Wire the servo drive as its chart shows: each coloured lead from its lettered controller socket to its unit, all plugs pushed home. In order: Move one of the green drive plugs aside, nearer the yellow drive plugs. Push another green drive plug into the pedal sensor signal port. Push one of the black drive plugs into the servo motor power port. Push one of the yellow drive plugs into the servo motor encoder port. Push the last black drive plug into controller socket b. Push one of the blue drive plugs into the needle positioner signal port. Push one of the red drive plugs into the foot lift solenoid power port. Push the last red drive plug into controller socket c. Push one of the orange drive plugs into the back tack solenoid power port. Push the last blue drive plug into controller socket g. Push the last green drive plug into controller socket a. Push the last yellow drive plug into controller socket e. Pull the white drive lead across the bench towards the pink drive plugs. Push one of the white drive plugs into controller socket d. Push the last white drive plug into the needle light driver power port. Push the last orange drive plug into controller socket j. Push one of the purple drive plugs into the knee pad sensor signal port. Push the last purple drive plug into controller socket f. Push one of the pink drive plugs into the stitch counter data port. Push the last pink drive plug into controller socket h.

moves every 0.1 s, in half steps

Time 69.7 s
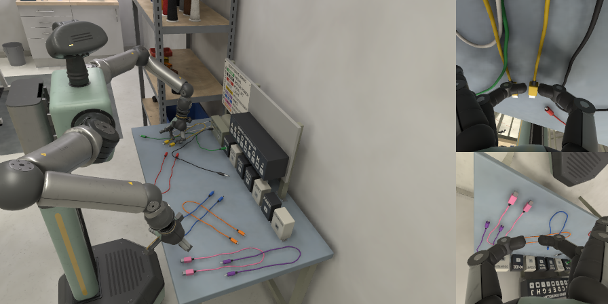C535 R476715419515592535419492558018t500481629i523600631m500517630r477600631e405610367 L446748616478597487574508433016t500518629i523397629m500485631r477400632e401639637

L495506497
L497508500r500496496
L497508500t500500499r500496496
L498508499r500496496
L498508499
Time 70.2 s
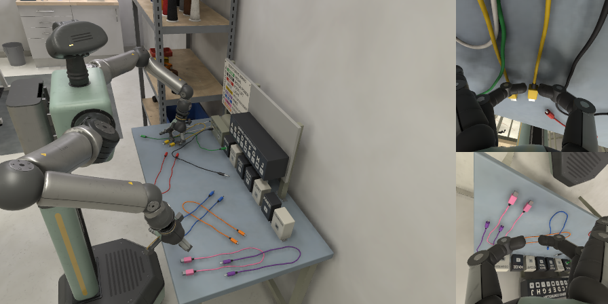C535 R476715419515592535419492558018t500481629i523600631m500517630r477600631e405610367 L446751616478597487574508433016t500518629i523397629m500485631r477401632e401640637

L497508500
L497510500
L497510500
L497508500
L497498500t500500501
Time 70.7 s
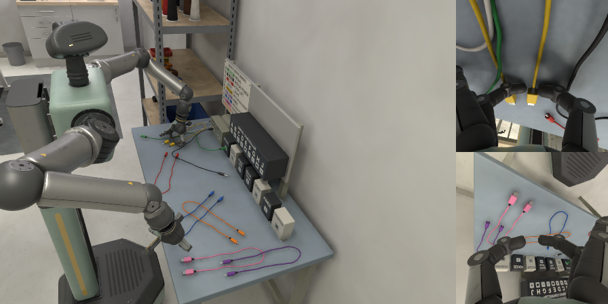C535 R476715419515592535419492558018t500481629i523600631m500517630r477600631e405610367 L445753616478597487574507433015t500517628i523397629m500485631r477401632e402641637

hold
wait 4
Lt500498500m500502500r500497497
Lt500495500m500505500
hold
Lt500496500m500505500
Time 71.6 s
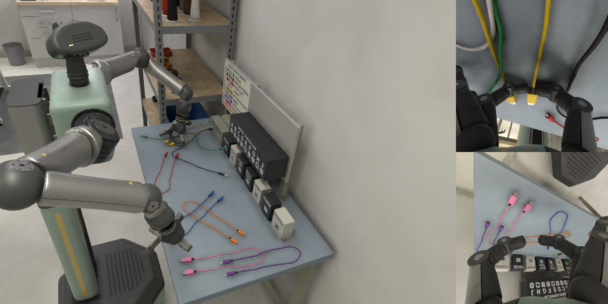C535 R476715419515592535419492558018t500481629i523600631m500517630r477600631e405610367 L445753616478597487574508433007t500514629i523397629m500489631r477402633e402641637

Lt500496500m500505500r500496496
Lm500505500
Lt500496500m500502500
Lt500498498i500501501m500505497
Lt500493495i500505504m500514491r500499499
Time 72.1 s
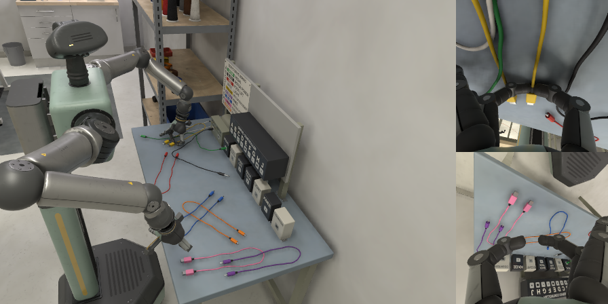C535 R476715419515592535419492558018t500481629i523600631m500517630r477600631e405610367 L445752616478597487574508433002t500511629i523397629m500492631r477402633e402641637

Lt500488491i500506505m500521485r500502501
Lt500487491i500506505m500521484r500504503
Li500506505m500521485r500505503
Li500506505r500503502
Li500507505r500501501
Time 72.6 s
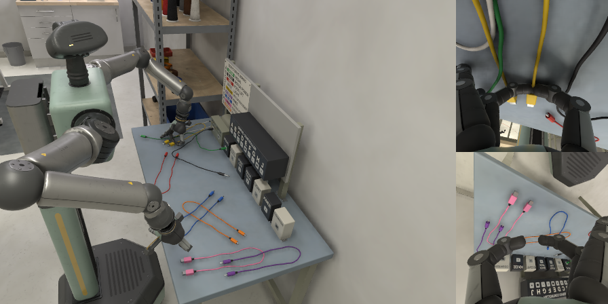C535 R476715419515592535419492558018t500481629i523600631m500517630r477600631e405610367 L445753616478597487574508433000t500511628i523405635m500493630r477412641e402641637

hold
Li500507505r500498499
hold
Li500489491r500495496
hold
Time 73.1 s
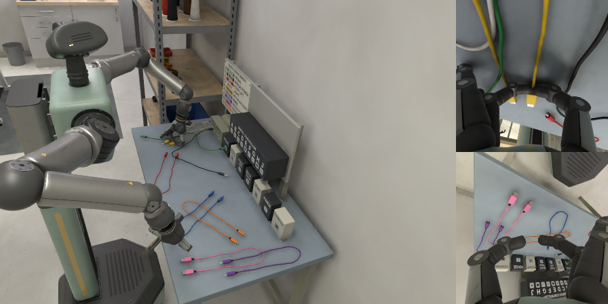C535 R476715419515592535419492558018t500481629i523600631m500517630r477600631e405610367 L445752616478597487574508433000t500511628i523403634m500494630r477409639e402641636

Li500489490r500494496
Li500493494r500491493
Li500499499r500491493
Li500501501
Lr500495495
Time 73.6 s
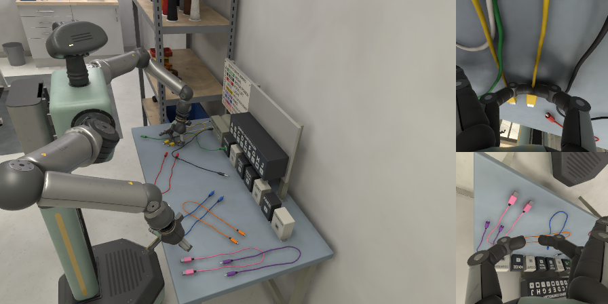C535 R476715419515592535419492558018t500481629i523600631m500517630r477600631e405610367 L445753616478597487574508433000t500511628i523396628m500494630r477399631e402641637

hold
hold
hold
L499474502
L499450502
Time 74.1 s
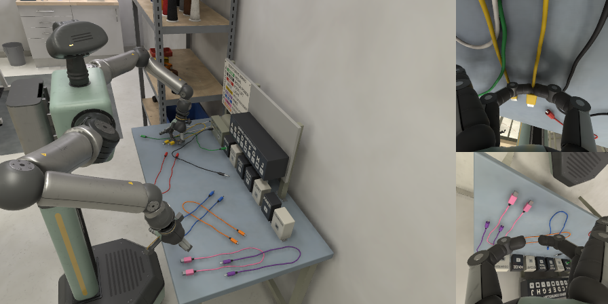C535 R476715419515592535419492558018t500481629i523600631m500517630r477600631e405610367 L446749616478597487574507433000t500511628i523398629m500494630r477400632e401640637

L503442500500492500500
L506446499500484500500
L508460499500474500500
L508476499502468501500
L510484500502464501500
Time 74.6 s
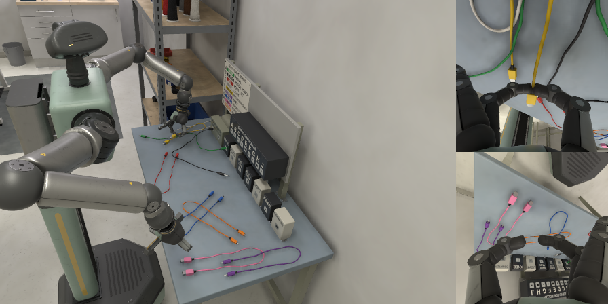C535 R476715419515592535419492558018t500481629i523600631m500517630r477600631e405610367 L448738616481597484586508450000t500511628i523398629m500494630r477400632e397635639

L513486499500464500500
L513488499500464500500
L513488499500464500500
L514490498500464500500
L516492499500464500500
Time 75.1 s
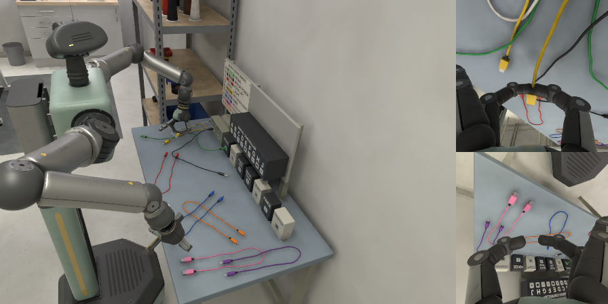C535 R476715419515592535419492558018t500481629i523600631m500517630r477600631e405610367 L452735616488597478598509483000t500511628i523398629m500494630r477400632e394636640

L518494498500464500500
L517496497500466500500
L517496497500466500500e499498502
L516498499502464501500
L518498498502464501500
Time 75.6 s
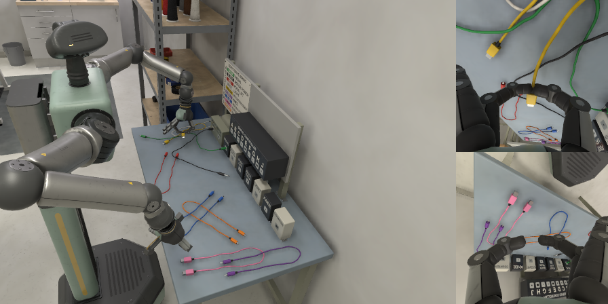C535 R476715419515592535419492558018t500481629i523600631m500517630r477600631e405610367 L458735615495597476598509517000t500511628i523398629m500494630r477400632e394637640

L518500498501464498500
L518502498501464498500
L517500500500464500500
L517500500500464500500
L518502498500464500500
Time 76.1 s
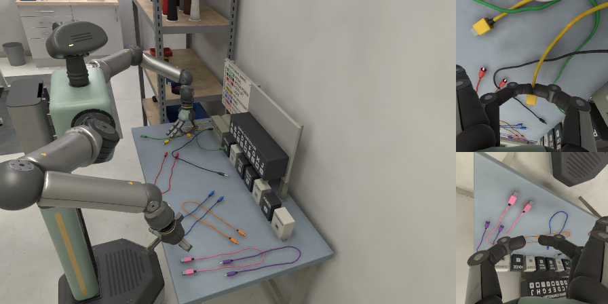C535 R476715419515592535419492558018t500481629i523600631m500517630r477600631e405610367 L463735615503597476586509549000t500511628i523398629m500494630r477400632e393640640

L517502497500466500500
L518502498500466500500
L517502500500464500500
L517502500500464500500
L517502500500464500500
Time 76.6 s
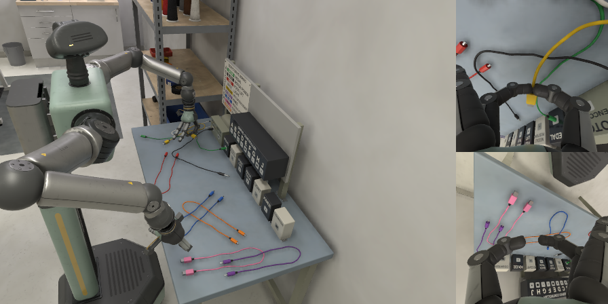C535 R476715419515592535419492558018t500481629i523600631m500517630r477600631e405610367 L469736615510597479565510576000t500511628i523398629m500494630r477400632e393642640

L517504500500464500500
L518504503500466500500
L516504502500466500500
L517504500500464500500e510500497
L517504500500464500500e512502497
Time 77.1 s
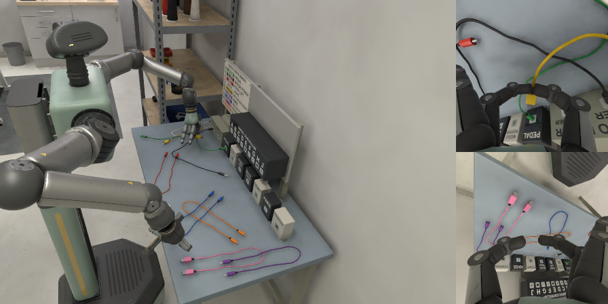C535 R476715419515592535419492558018t500481629i523600631m500517630r477600631e405610367 L474738615516597483535510593000t500511628i523398629m500494630r477400632e394644640

L518504503500464500500
L516506502500464500500
L518504503500466500500
L515506503500466500500
L517506504500464500500
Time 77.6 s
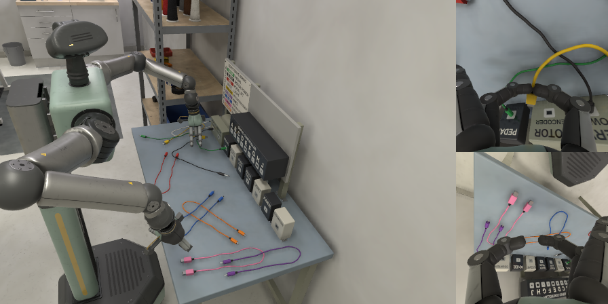C535 R476715419515592535419492558018t500481629i523600631m500517630r477600631e405610367 L480740616521597489502510599000t500511628i523398629m500494630r477400632e396646639

L517506504500464500500
L515508503500464500500
L514508505498466499500
L515508506498466499500
L515510506500468500500
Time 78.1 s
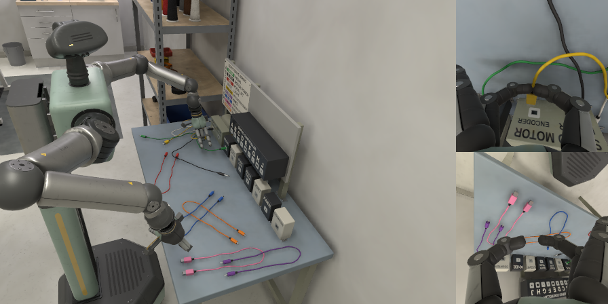C535 R476715419515592535419492558018t500481629i523600631m500517630r477600631e405610367 L485742618523597496469511594000t500511628i523398629m500494630r477400632e399649637

L523514509500478500500
L528518513500490500500
L520512507
hold
L497498500501500498500
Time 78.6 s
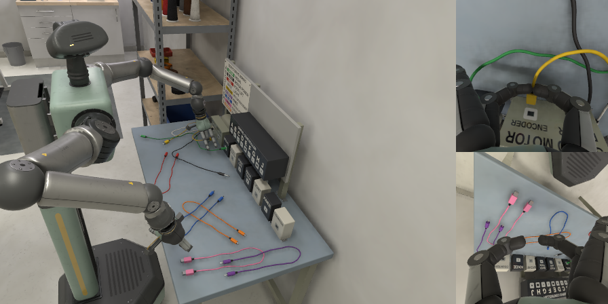C535 R476715419515592535419492558018t500481629i523600631m500517630r477600631e405610367 L490745619523597497463511592000t500511628i523398629m500494630r477400632e404652634

L496498502e502492501
hold
hold
hold
hold
L502498501499500502500
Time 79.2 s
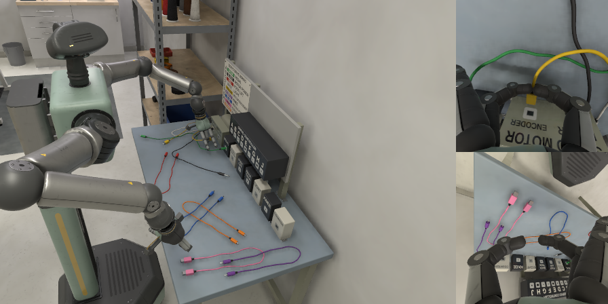C535 R476715419515592535419492558018t500481629i523600631m500517630r477600631e405610367 L489745619523597498462511592000t500511628i523398629m500494630r477400632e404651634

L505496503
L507496505497500500500
L505498503
L507498505499498502500
L507496505499498502500
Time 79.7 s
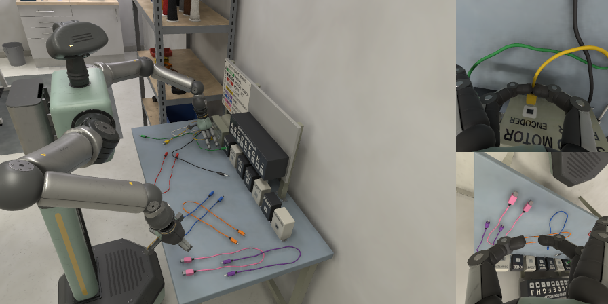C535 R476715419515592535419492558018t500481629i523600631m500517630r477600631e405610367 L491745621522597496462512592000t500511628i523398629m500494630r477400632e407651633

L506496502497500500500
L505496503497500500500
L507496505
L507496505499500502500
L506498502
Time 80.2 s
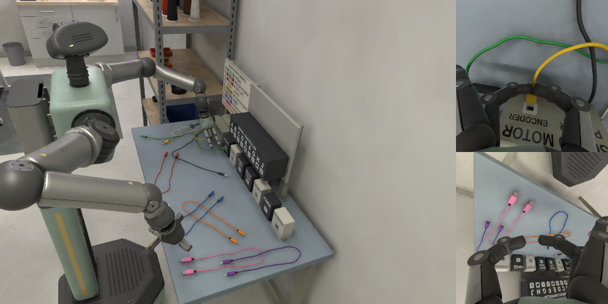C535 R476715419515592535419492558018t500481629i523600631m500517630r477600631e405610367 L493744621521598495461513591000t500511628i523398629m500494630r477400632e409650632

L507498505
L507498505
L507498505
L506498502
L506498502
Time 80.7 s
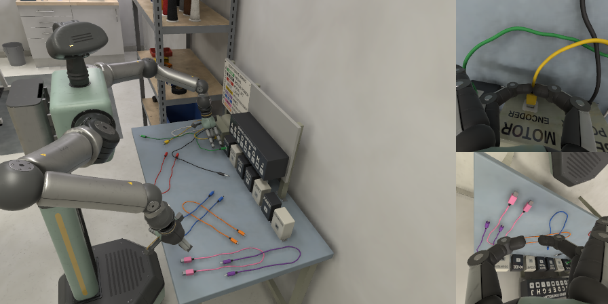C535 R476715419515592535419492558018t500481629i523600631m500517630r477600631e405610367 L496744622520598494461514591000t500511628i523398629m500494630r477400632e412650630

L507498505
L507498505
L509498504
L509498504
L511498505
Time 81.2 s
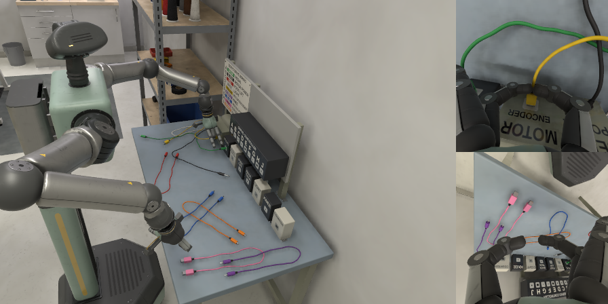C535 R476715419515592535419492558018t500481629i523600631m500517630r477600631e405610367 L497745623520598494462513591000t500511628i523398629m500494630r477400632e413651629

L513498507
L515496506
L519496508
L520496510
L517498507
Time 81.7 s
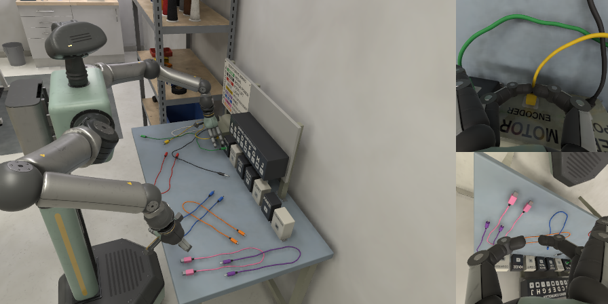C535 R475715419515592535419492558018t500481629i523600631m500517630r477600631e405610367 L499745624520598494462513591000t500511628i523398629m500493630r477400632e415651628

L521498508
L525498510i500499499
L529498511
L503502502500500500500t500490494m500518488
hold
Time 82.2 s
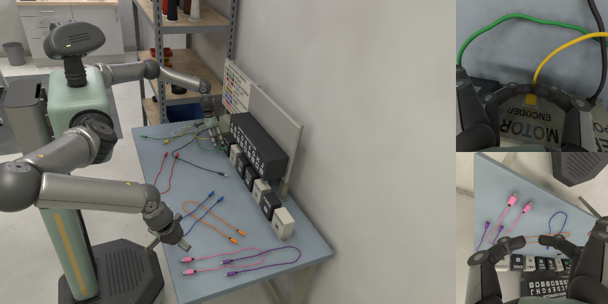C535 R475715419516592535419492557018t500481629i523600631m500517630r477600631e405610367 L499744624520598494462513591000t500511628i523398630m500493630r477400632e415651628

hold
hold
L506500502
hold
Lt500496499m500511493r500496496
Lt500504501m500493500
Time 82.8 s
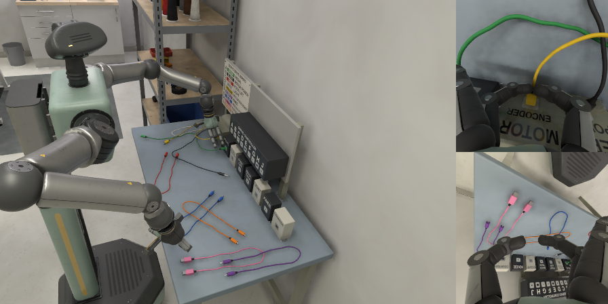C535 R476715419515592535419492558018t500481629i523600631m500517630r477600631e405610367 L499745624519598494462513591000t500511628i523398630m500493630r477400632e415651628

L505500503t500508501m500488500
Lt500510502m500485501
Lt500510502m500487501
Lt500509502m500496501
Lm500502500
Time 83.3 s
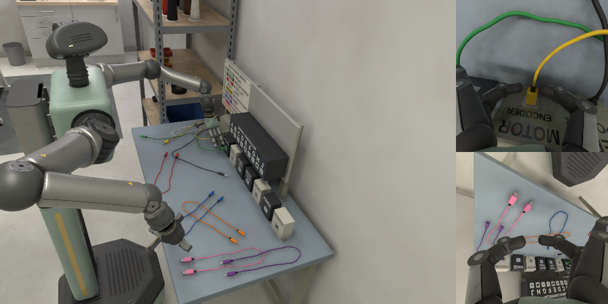C535 R476715419515592535419492558018t500481629i523600631m500517630r477600631e405610367 L500745624520598494462513591024t500521629i523398630m500479631r477400632e416651627

Lt500499500m500504500r500495495
L497496500r500494495
hold
L496496499t500498500r500494494
L496494499r500498497
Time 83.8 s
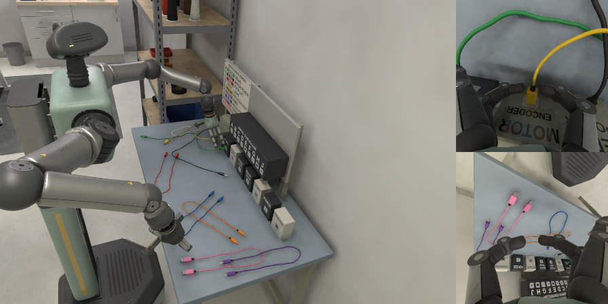C535 R476715419515592535419492558018t500481629i523600631m500517630r477600631e405610367 L499745624519598494462513591020t500520629i523398630m500482631r477396628e415651628

L496492499r500501501
L493484500r500502502
L487470501
L467458494500506500500
L443454484501512498500r500501501
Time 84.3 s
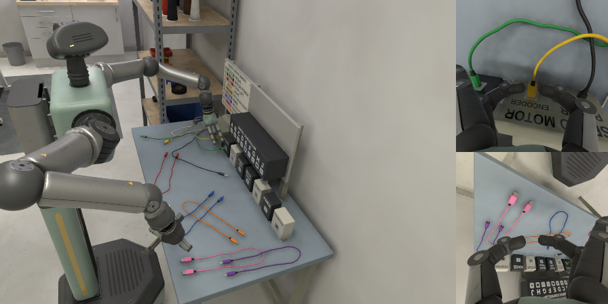C535 R476715419515592535419492557018t500481629i523600631m500517630r477600631e405610367 L496739623519598494463513592019t500520629i523398630m500482631r477397628e411648631

L435462463501518498500
L447476440501522498500
L477490419501524498500
L506498409501526498500e530494485
L528500407501526498500e549496473
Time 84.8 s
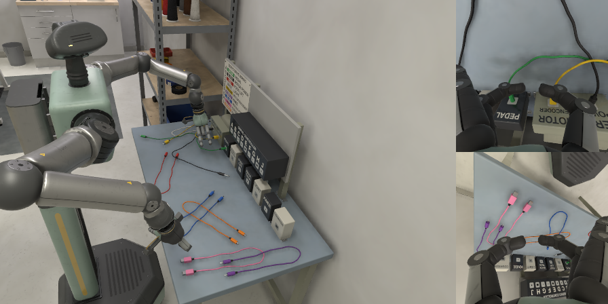C535 R475715419516592535419492558018t500481629i523600631m500517630r477600631e405610367 L487733606520598492484512598019t500519629i523398630m500482631r477397629e406645634

L536498408501526498500
L537498411501524498500
L537498411502524497500
L537500411501526496500
L536500412501526496500
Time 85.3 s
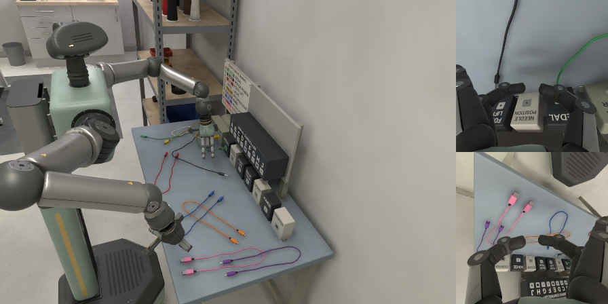C535 R476715419515592535419492558018t500481629i523600631m500517630r477600631e405610367 L498733581520597489508510599019t500519629i523398630m500482631r477397629e421646623

L536502412501524496500e554502448
L537508414501524496500e552498444
L533524423501524496500
L527544435501524496500
L515552459500518497500
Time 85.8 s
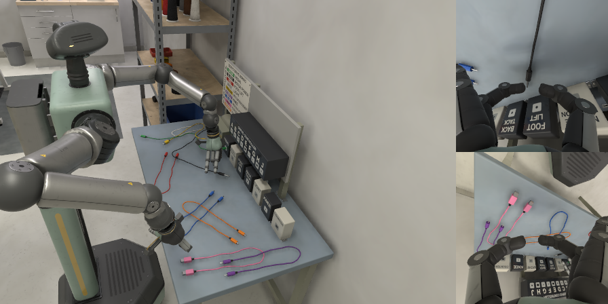C535 R476715419515592535419492558018t500481629i523600631m500517630r477600631e405610367 L508739558520597485531508595019t500519629i523398630m500482631r477397629e435649609

L503548485500510497500
L497530500
L496510502
hold
hold
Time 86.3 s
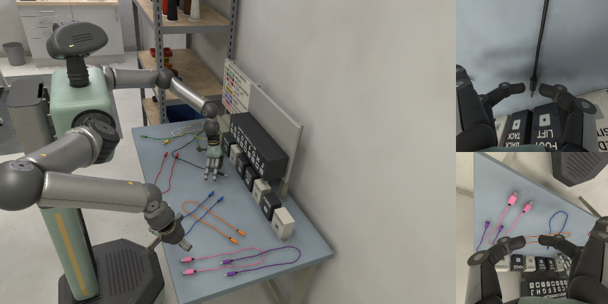C535 R476715419515592535419492558018t500481629i523600631m500517630r477600631e404610367 L509746556520597484535508593019t500519629i523398630m500482631r477397629e436653606

Lt500499500i500499499m500501500
L497502500t500499499m500502499
L497506500m500501500
L497508500t500499499i500499499m500502499
L497508498t500496498i500501501m500506497r500504503
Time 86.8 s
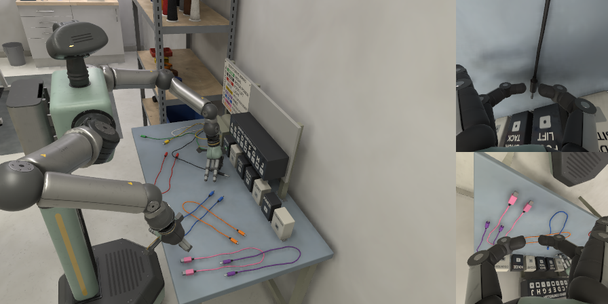C535 R476715419515592535419492558018t500481629i523600631m500517630r477600631e405610367 L509748556520597484535508593017t500519629i523399630m500484630r477397629e436654606

L497506498t500494497i500504504m500509495r500506505
L497506500502500501500t500500501i500498498m500499501r500499499
L497508500
L498508499
L497508500
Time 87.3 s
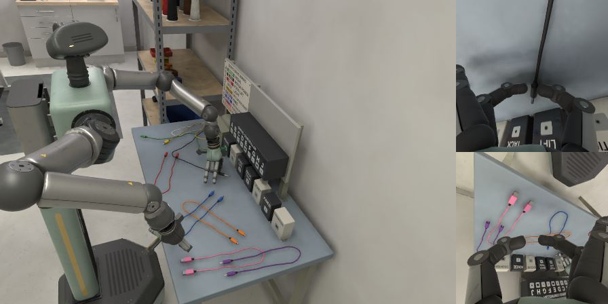C535 R476715419515592535419492558018t500481629i523600631m500517630r477600631e405610367 L508750556519597485535508593014t500517629i523398630m500485630r477398629e437655605

L497508500
L499508502
L499508502
L497508500
L497508500
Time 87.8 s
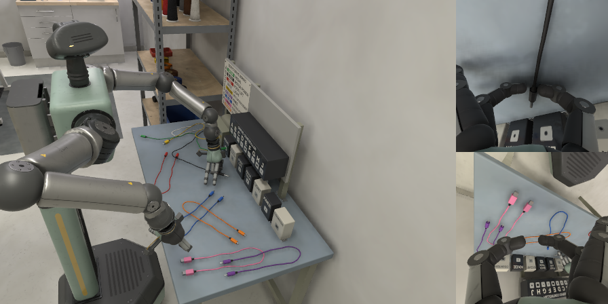C535 R476715419515592535419492558018t500481629i523600631m500517630r477600631e405610367 L509753556520597485535508593015t500517629i523397629m500484630r477397629e437656604

L497498500
L496496499
hold
hold
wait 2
L496498502t500497500m500502500
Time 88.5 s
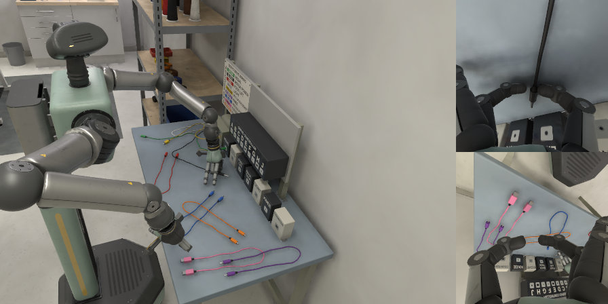C535 R476715419515592535419492558018t500481629i523600631m500517630r477600631e405610367 L508752556519597485535508593016t500518629i523397629m500484630r477397629e437656604

Lt500495500m500505500
Lt500495500
Lt500496500m500505500
Lt500496500m500505500
Lm500505500
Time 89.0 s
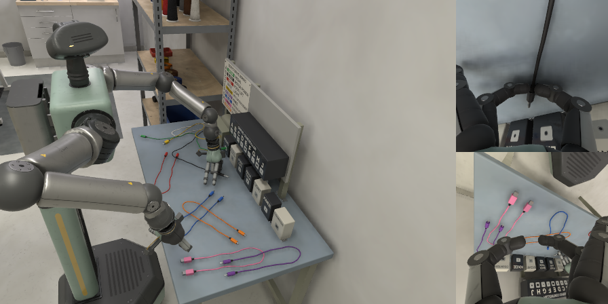C535 R476715419515592535419492558018t500481629i523600631m500517630r477600631e405610367 L508752556519597485535508593005t500513629i523397629m500490630r477397629e436656605

Lt500501500m500502500
Lt500497497i500502502m500506496r500502502
Lt500492494i500506505m500513491r500505504
Lt500487491m500519486r500506505
Lt500487491i500506505m500519486r500506505
